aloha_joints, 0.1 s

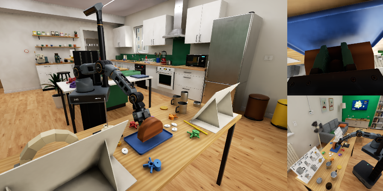R joints -43 72 54 -10 29 20, 571 456 843, 38 24 -90, -52 85 0, 27. Torso joints 554. Base. Camera 1276 335 1286, -94 15 -32, 16 99 0
[-0.752, 1.261, 0.936, -0.179, 0.498, 0.342, 0.29, 0.554, 0.000, 0.000, 0.000]

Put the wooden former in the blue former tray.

[-0.753, 1.257, 0.976, -0.223, 0.430, 0.385, 0.17, 0.554, 0.000, 0.000, 0.000]
